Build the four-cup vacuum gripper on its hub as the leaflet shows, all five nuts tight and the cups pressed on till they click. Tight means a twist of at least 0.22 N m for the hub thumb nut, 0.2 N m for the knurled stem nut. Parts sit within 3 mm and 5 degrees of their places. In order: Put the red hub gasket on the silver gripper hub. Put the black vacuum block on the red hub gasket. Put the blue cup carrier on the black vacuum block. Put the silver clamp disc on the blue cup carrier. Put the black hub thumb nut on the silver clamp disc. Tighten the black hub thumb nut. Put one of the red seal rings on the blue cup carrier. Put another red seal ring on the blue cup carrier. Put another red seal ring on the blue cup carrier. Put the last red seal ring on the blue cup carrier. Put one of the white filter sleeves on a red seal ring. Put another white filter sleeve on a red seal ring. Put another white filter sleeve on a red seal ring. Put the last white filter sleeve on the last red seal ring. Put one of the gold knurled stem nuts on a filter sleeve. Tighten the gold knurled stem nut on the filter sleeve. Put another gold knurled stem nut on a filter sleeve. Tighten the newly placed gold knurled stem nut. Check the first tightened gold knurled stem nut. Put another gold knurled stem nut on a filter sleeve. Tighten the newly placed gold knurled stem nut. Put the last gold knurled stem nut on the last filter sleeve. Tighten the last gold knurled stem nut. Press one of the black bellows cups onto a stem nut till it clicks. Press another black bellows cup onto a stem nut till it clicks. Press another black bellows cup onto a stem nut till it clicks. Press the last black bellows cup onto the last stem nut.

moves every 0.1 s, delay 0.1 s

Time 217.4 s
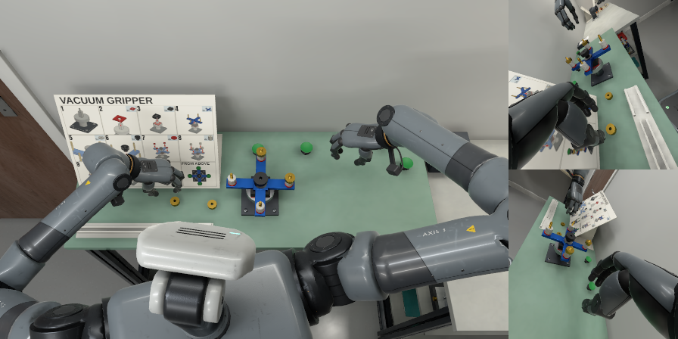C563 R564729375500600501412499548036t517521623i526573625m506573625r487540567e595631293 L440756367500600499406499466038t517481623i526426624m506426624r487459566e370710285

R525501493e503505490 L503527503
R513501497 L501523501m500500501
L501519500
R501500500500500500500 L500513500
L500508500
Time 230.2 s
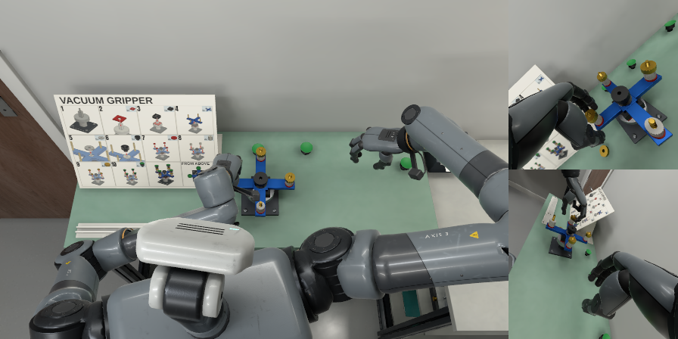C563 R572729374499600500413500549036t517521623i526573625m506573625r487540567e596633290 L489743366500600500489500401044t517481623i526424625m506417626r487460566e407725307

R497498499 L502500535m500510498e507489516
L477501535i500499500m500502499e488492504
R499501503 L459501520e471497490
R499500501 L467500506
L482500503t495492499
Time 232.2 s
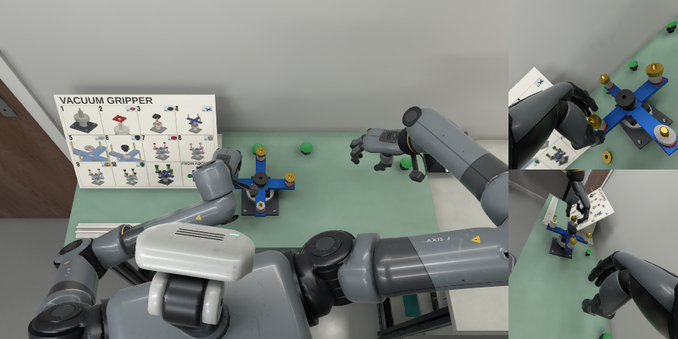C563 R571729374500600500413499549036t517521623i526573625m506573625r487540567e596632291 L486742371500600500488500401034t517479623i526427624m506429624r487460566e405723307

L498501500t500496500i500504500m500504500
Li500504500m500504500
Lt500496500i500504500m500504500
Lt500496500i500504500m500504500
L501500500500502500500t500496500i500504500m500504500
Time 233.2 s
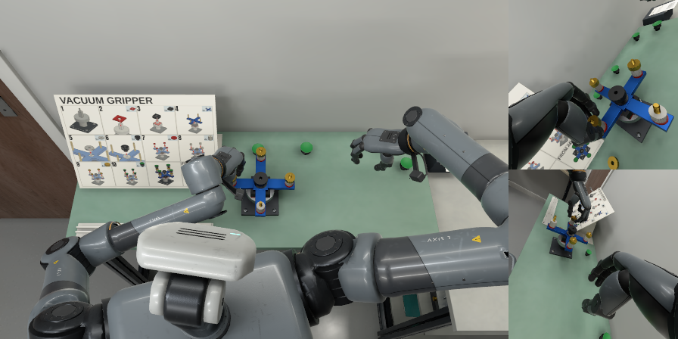C563 R571729373500600500413499549036t517521623i526573625m506573625r487540567e596633291 L485743371500600499448499415022t517474624i525438625m506434624r487460566e395718308

L499500499500538499500t502473491i499511496m500512495r500500497
L499499500500538499500t504466486i499516494m500516493
L499499501500537499500t503468486r500500497
L500499501500537499500t501469487i499516494m500515494r500500497
L500498501500538499500
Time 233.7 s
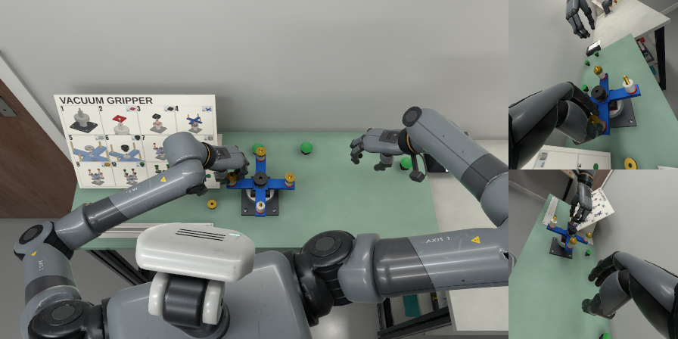C563 R571729373500600500413499549036t517521623i526573625m506573625r487540567e596633290 L485743371499600500405499468014t520469623i525439624m506437623r487460563e389706314

L500498501500538499500r500500497
L500499500500538499500t499469487r500500497
L500499500500538499500
L500499502500538499500t496471487r500499498
L501499502500539500500
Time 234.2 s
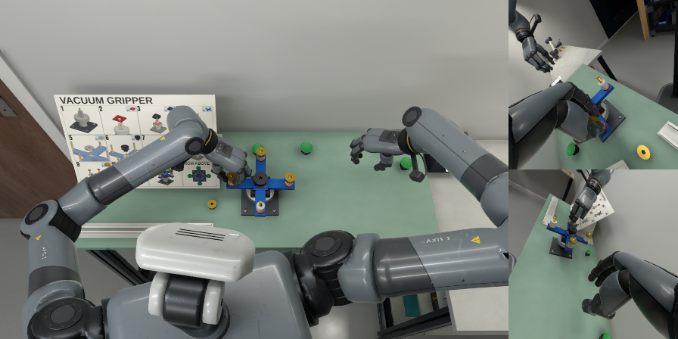C563 R571729373500600500413500549036t517521623i526573625m506573625r487540567e596633290 L484743370500600500407501536012t523467623i525441624m506437624r487459559e398700324

L501499501501537500500
L502498503501528499500t493474488i499511495m500515493r500499499
L504498504500518500500
L504498504500514500500t498473487i499510496m500517493r500499499
R502501501 L505498504501513500500
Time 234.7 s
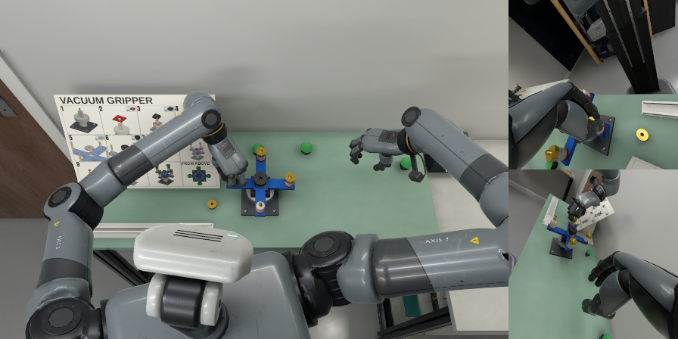C563 R570729373500600500413500549036t517521623i526573625m506573625r487540567e596633291 L483743370500600499435501576004t523462621i524447621m506437624r487458557e409696329

L505498504501513500500
R502501501 L505498504500513500500
L505498504500513500500t496478489i499511495m500518492e514488507
L504498504501513500500e511485507
L505498504501513500500i499512495e511486506
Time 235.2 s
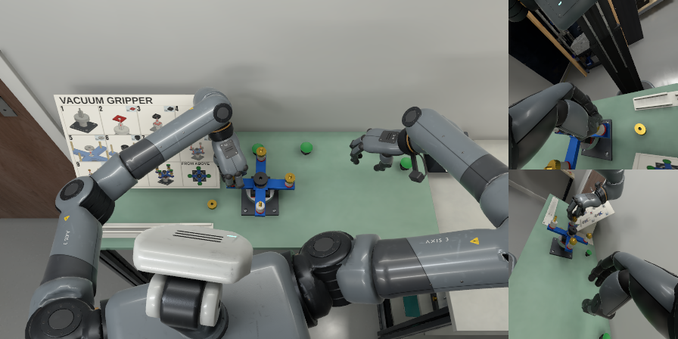C563 R571728373500600500413500549036t517521623i526573625m506573625r487540567e596632290 L483743370500600499456501590000t527454619i524447623m506438624r486457557e414692332

L505498504500512500500e512486506
L505498504500512500500i499514494m500517492e512486505
L504498504501511500500e511487505
L504498503501507500500e507491503
Lt494482491i499516493e505496502
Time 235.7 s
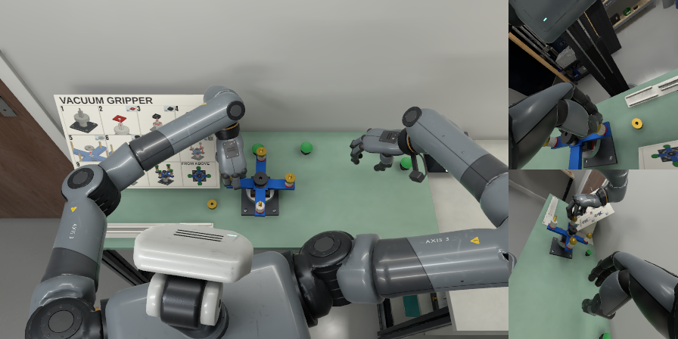C563 R571729373500600500413500549036t517521623i526573625m506573625r487540567e596633290 L483743370500600499476501597000t528453618i524444624m506441624r486457557e419686335

hold
hold
L505498503500498500500t493486493i499514494m500513494e501495501
L505498503500496500500t491501500i500502498m500503498r500501504e500493502
L504498503501496500500t489520504i501488500m500491500r500501505e498493502
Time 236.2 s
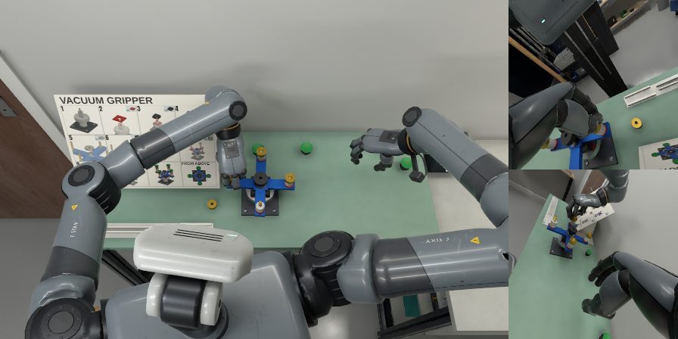C563 R571729373500600500413500549036t517521623i526573625m506573625r487540567e596633290 L483743370500600499474501597000t528453619i524443624m506440624r487458557e418685335

L504499503501497500500t489526504m500487500r500503507e499493502
L505499503t488530505i501486501m500487501r500502507e501495501
Lt489532504m500493501r500501505
Lt487534504
Lt486536503
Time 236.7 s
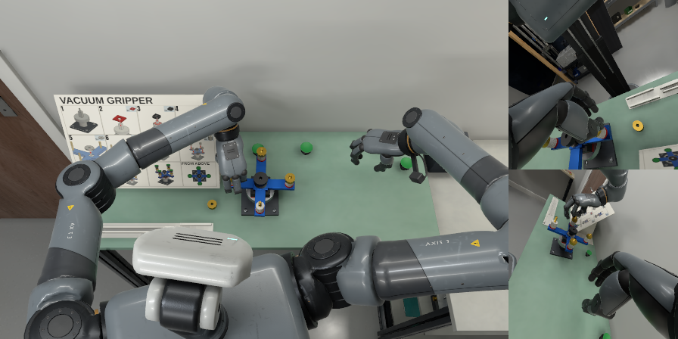C563 R571728372500600501413499549036t517521623i526573625m506573625r487540567e596633290 L483742369500600500472500596019t526462620i526428625m506427625r487460566e417683335

Lt484538502m500501500
Lt483541501
Lt481542500
Lt480542499
Lt479539499
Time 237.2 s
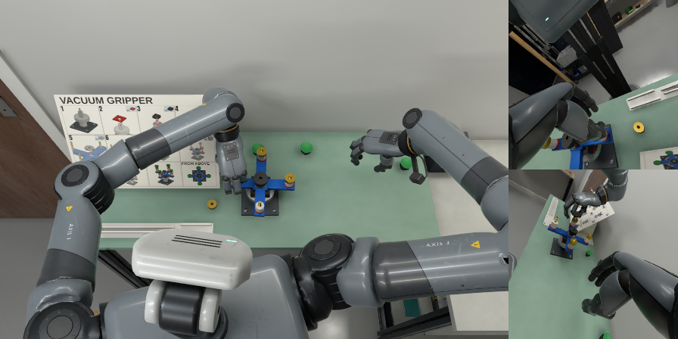C563 R571728372500600501413499549036t517521623i526573625m506573625r487540567e596633290 L483741368500600500471500596027t524471621i526427625m506428625r487460567e416683335

Lt478537498
Lt477535498
Lt476534497
L506504514500495499500t475533497
L507505517500478499500t476531497
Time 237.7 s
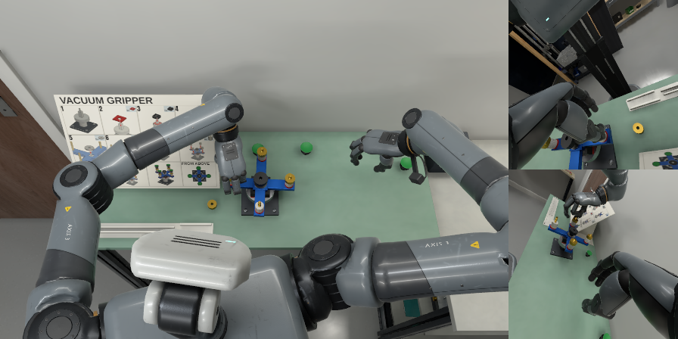C563 R570728372500600501413499549036t517521623i526573625m506573625r487540567e596633291 L482741368500600499468501595028t522472622i526427625m506428625r487460567e416683335

L508505519501462500500t477529497
L507505515499455500500t484517497e466504490
R500501502 L503502503499454500500t510488502e459501487
L499498496500453500500t516482504
R497497496 L498498495500453500500t514484503
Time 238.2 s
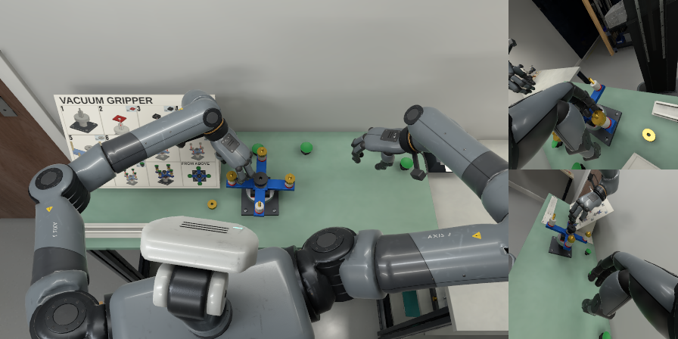C563 R571729374499600500413499550036t517521623i526573625m506573625r487540567e596633290 L485743374499600500410499543044t510488623i526427625m506428625r487460567e398685330

R498499499 L499500498500453500500
L501501500500459499500t503496500e472491486
L503501500500477499500
L502500499500493499500
R501499499 L501499499
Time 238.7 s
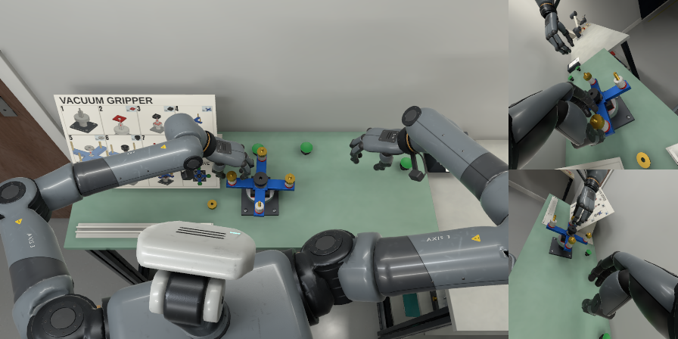C563 R571729374499600500413499549036t517521623i526573625m506573625r487540567e596633291 L485743373500600500401500488035t517479624i526427625m506428625r487460567e387682324

R501499498
L500500500500500500500
L500500500t500496500i500504500m500504500
Lt500495500i500505500m500505500
L500499500t500495500i500505500m500505500
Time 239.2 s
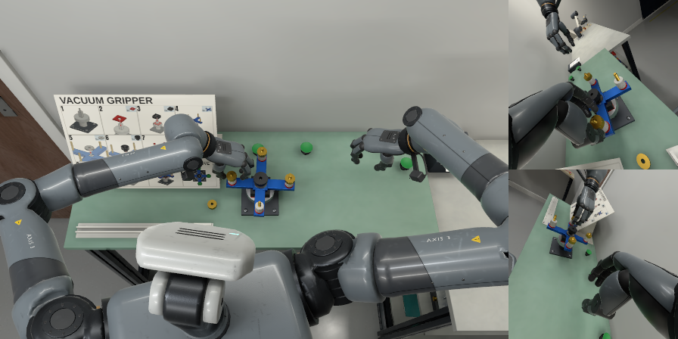C563 R571729374500600500413499549036t517521623i526573625m506573625r487540567e596633291 L485742373500600500401500488030t517477624i526430625m506431625r487460567e387682324

Lt499500500i500505500m500505500
L500500500i500505500m500505500
Li500505500m500505500
L500501500500504500500i499505500m500505500
L500501500500517500500i499505500m500505500
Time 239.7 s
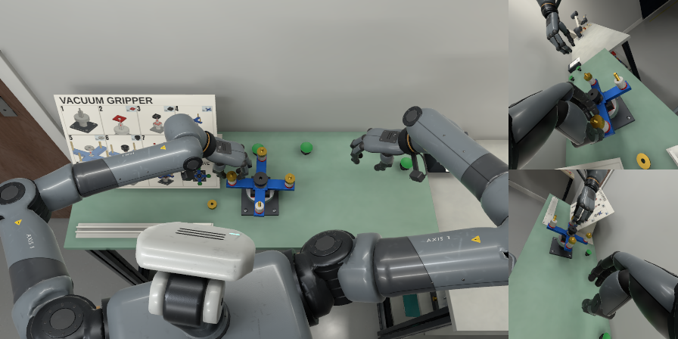C563 R571729373500600500413499549036t517521623i526573625m506573625r487540567e596633291 L485742373500600500400500491023t516477624i525437625m506438625r487460567e387682324

L499500500500529500500i500501500m500505500
L499500500500534500500m500505500
L499500500500535500500m500506500
L498500500500535500500t501489498i499508498m500504498r500500499
L498500500500535500500t502476494i499514496m500509495r500500497
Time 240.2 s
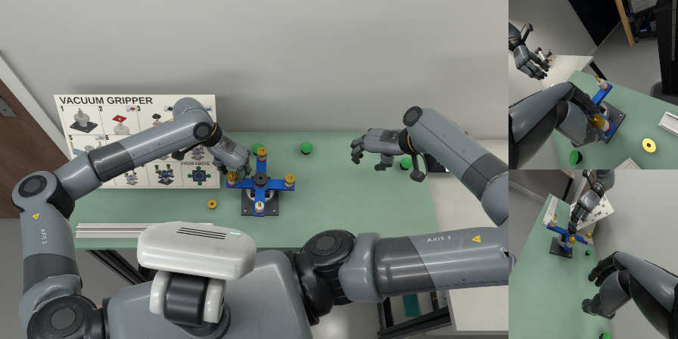C563 R571729374500600500413500550036t517521623i526573625m506573625r487540567e596633290 L485742373500600500413500549019t516475624i525437625m506444625r487460567e399685330

L497500500500535500500t504466487i498520492m500513491e532495512
L497500500500535500500t503467487i498522492m500513492r500500497
L497500499500535500500t502467487i498525491m500513493r500500497
L495500499501533501500t503470488i498527490m500508497r500500497
R497498499 L493500498501524501500t506475489i498528489m500503499r500500497
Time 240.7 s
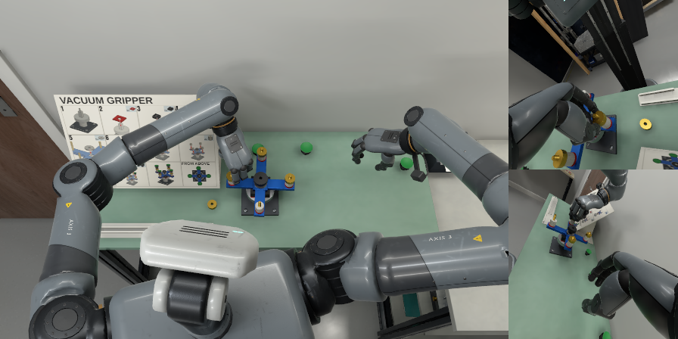C563 R572729374499600500413499550036t517521623i526573625m506573625r487540567e596633290 L486742374502600499459501591005t515466622i525434626m506456618r487460562e417683335

R497498498 L497499498500496500500r500500497 B500500500
Lt507472488i498526491m500507497
Lr500499498
hold
Lt507471487i498524490m500510496r500499498
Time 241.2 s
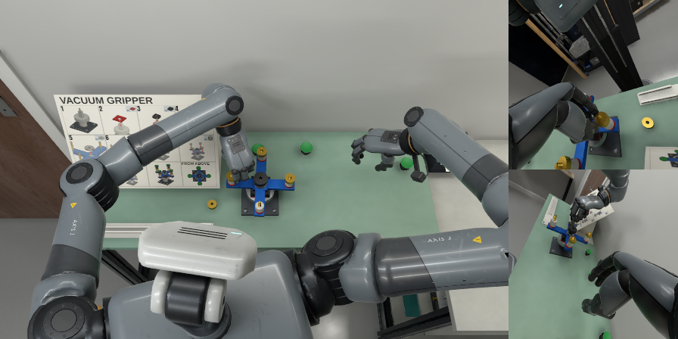C563 R572729373499600500413499550036t517521623i526573625m506573625r487540567e596633290 L488742373503600499456502590000t514462622i525440626m506455620r487459558e417684335

L492500501r500499499
L487501501501498502500t506480491i499517493m500502498r500500501
L482502500502496504500t504499499i500498499m500487502r500501505
L482502501502495504500t503514502i501489499m500475504r500501508
Lt503517502i501488499m500480503r500501508
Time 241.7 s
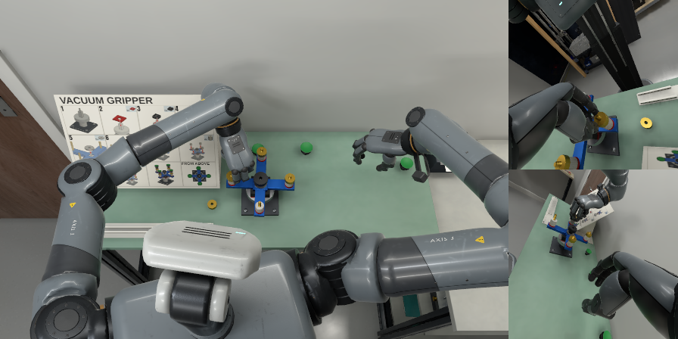C563 R573730373499600500413499550036t517521623i526573625m506573625r487540567e596633290 L486742373500600500453500588009t511464621i525434626m506444623r487460562e414684335

R494497499 L486502500500498501500t505519502i501490498m500484502
L494501499t503509500i501495498m500492500
Lt502502500i500499499m500496500
R504502500 L504501501i500501500
R503501499 Lt500498500i500502501
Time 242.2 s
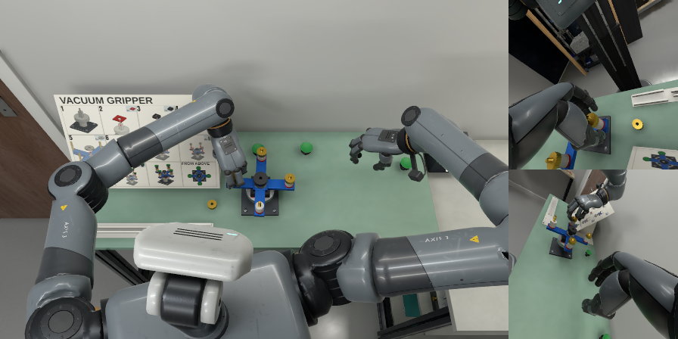C563 R571729374500600500413500549036t517521623i526573625m506573625r487540567e596633291 L483743373499600500451500587038t517480623i526426624m506426625r487460567e413684334

Lm500501500
hold
hold
hold
R501500501 L500500500
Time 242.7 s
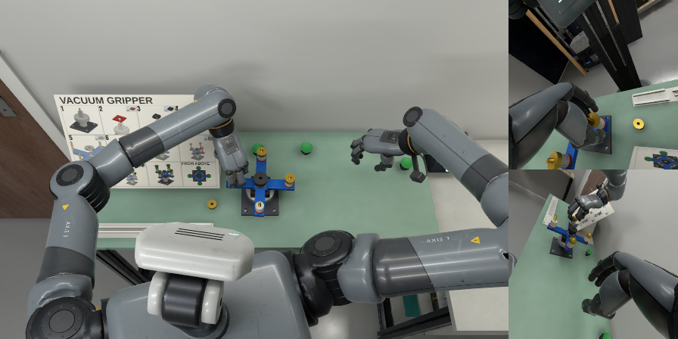C563 R571729373500600500413500550036t517521623i526573625m506573625r487540567e596633290 L483743373499600500451499587035t517479623i526428625m506427625r487460567e413684335

R500500501 L500499499500491500500e489498498
L501499496500473499500
L501499495500459499500
L500499496500454499500e455501483
L501499498500453499500e459496483
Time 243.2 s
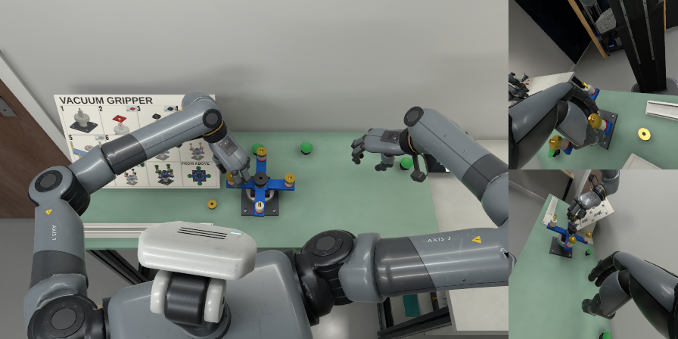C563 R571729373500600500413499550036t517521623i526573625m506573625r487540567e596633290 L484743372499600500414499551035t517479623i526428625m506427625r487460567e398685330

L502500499500453500500
L502500499500462500500
L502499499500481499500
L501500500500495499500
hold
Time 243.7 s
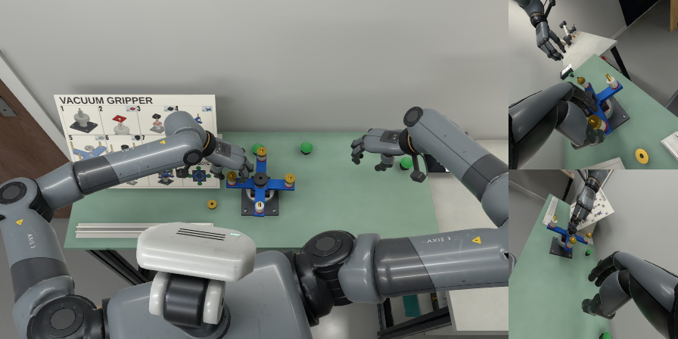C563 R571729373500600500413499550036t517521623i526573625m506573625r487540567e596633290 L484742372500600500400500501035t517479623i526428625m506427625r487460567e387683324

hold
hold
hold
L498500500
hold
hold
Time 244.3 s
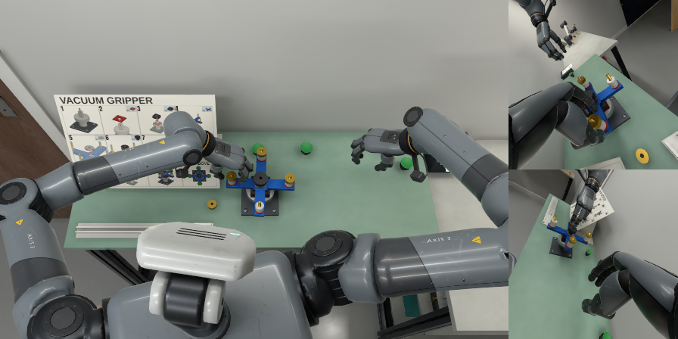C563 R571729373500600500413499550036t517521623i526573625m506573625r487540567e596633290 L484743372500600500400500501035t517479623i526428625m506427625r487460567e387683324

hold
L500499500t500496500i499505500m500505500
hold
Lt500496500i499506500m500505500
Lt500496500i499506500m500505500
Li499506500m500505500
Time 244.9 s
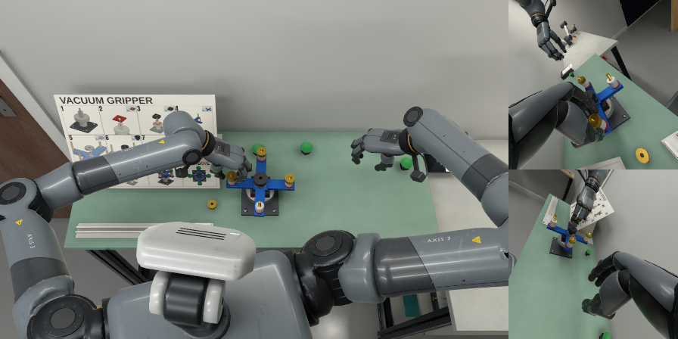C563 R571729373500600500413499550036t517521623i526573625m506573625r487540567e596633290 L484742372500600500400500501026t517475623i525433625m506432625r487460567e387683324

L500500500500501500500t500497500i499506500m500503500
L499501500500510500500t500496500i500500499m500500499
L498501500500519500500
L498501500500522500500t500495499i499507498m500505498
L499500500500523500500t501484495i499514497m500512497r500500498
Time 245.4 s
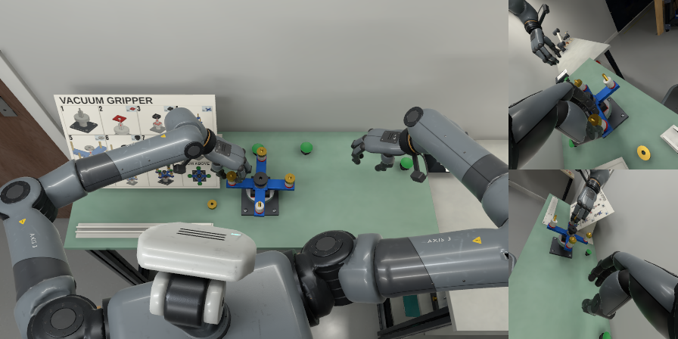C563 R571729373500600500413499550036t517521623i526573625m506573625r487540567e596633290 L484743372500600500402500520021t517471624i525435625m506433624r487460567e391684326

L499500500500523500500t503473489i498520494m500517494r500500497
L499500500500523500500t502469487i498521492m500517493e519498510
L498500500500523500500r500500497
L498500500500523500500r500500497
L498499500500518500500t498471487r500500497
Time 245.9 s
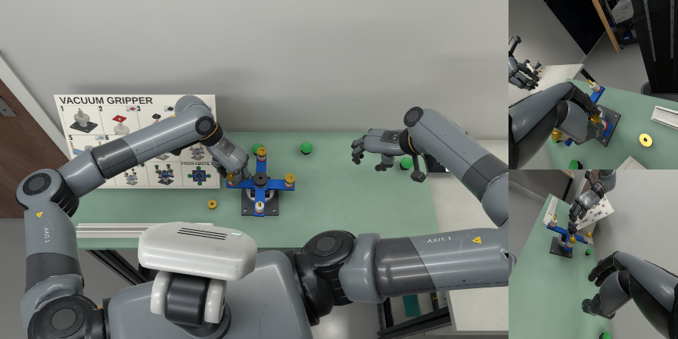C563 R572729373500600500413499550036t517521623i526573625m506573625r487540567e596633290 L484743372501600500419500558015t522469623i525438625m506437624r487460563e401684331

L499500500500496500500r500500497
Lt495471488r500500497
hold
Lt496472487r500499498
L500500500
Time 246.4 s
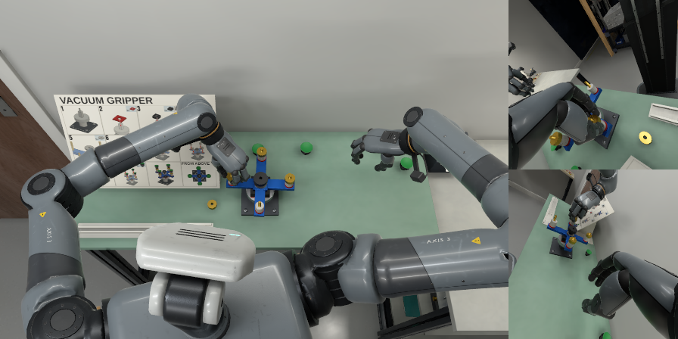C563 R571729373500600500413499550036t517521623i526573625m506573625r487540567e596633290 L484743372501600500419501559014t521469623i525439625m506437625r487460559e400685330

Lt497478492i499514495m500512495
L500499500500499501500t498492498i500505499m500504499
L501498499500497501500t500501500i500499500m500499500r500501501
L501499499500497501500i500499500m500499500
L500500500500498500500t500501500i500498500m500498500
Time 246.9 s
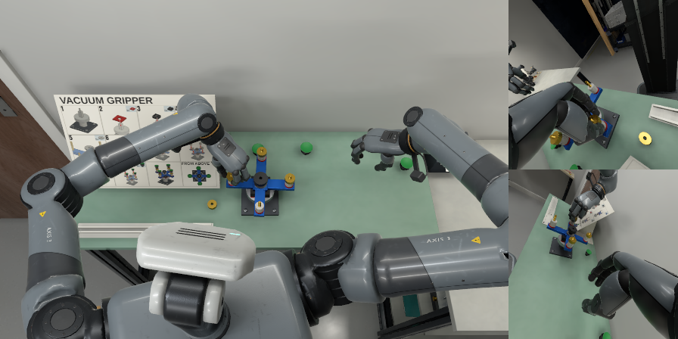C563 R571729373500600500413499550036t517521623i526573625m506573625r487540567e596633290 L484743372500600500417500556018t522471623i525438625m506436625r487459558e399685330

L500500500500499500500t500501500i500498500m500498500
Lt499505500i501493500m500494500r500500501
Lt497509500i501489499m500491499r500500504
Lt496508500i501492500m500494500r500500505
Lt497504500m500498500r500500505
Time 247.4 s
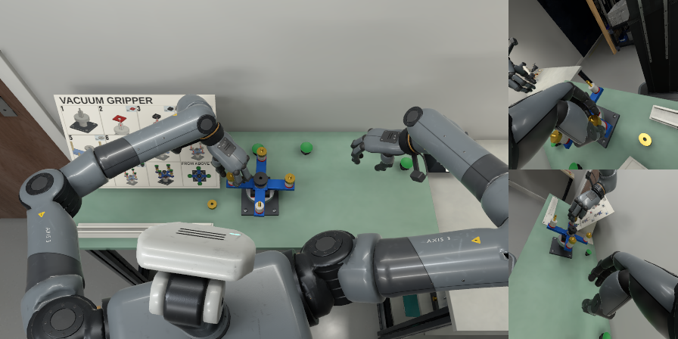C563 R571729373500600500413499550036t517521623i526573625m506573625r487540567e596633290 L484743372500600500416500555033t520478623i526429625m506428624r487460561e399685330

Lt498500500r500500504
Li500501500
Lr500500502
L500498500t499501500i500499500m500499500
L500488500
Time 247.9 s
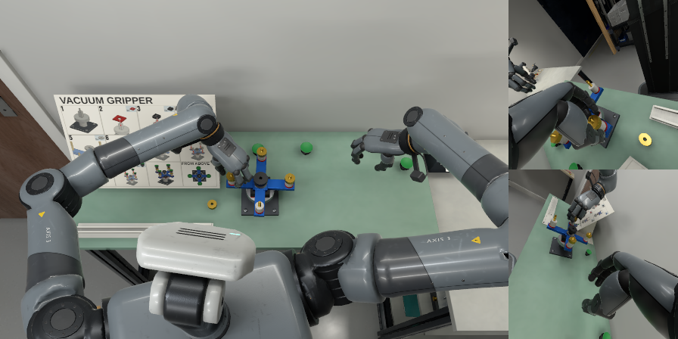C563 R571729373500600500413499550036t517521623i526573625m506573625r487540567e596633290 L484742372500600500416500555036t517479623i526427625m506427625r487460566e399685330

L500478500500499500500
L498475499500495500500e491486499
L496477498500488500500
L491479497500476500500
L486482495500465500500
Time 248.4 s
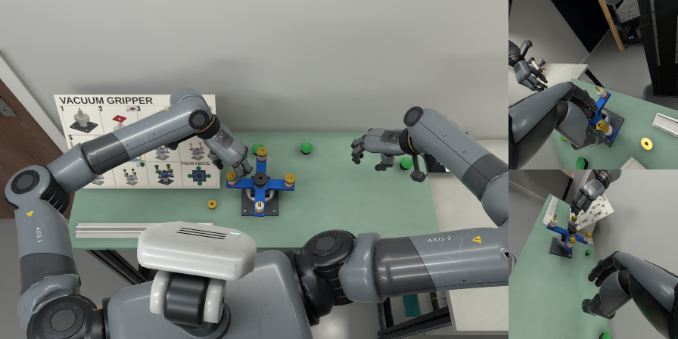C563 R572729373499600500413499550036t517521623i526573625m506573625r487540567e596633290 L482731371499600500407499537038t517480623i526426625m506426625r487460567e392678328

L483488494500460500500e460483476
L483494493499459500500
L485501494499458500500
L488507494499458500500
L491511495500458500500
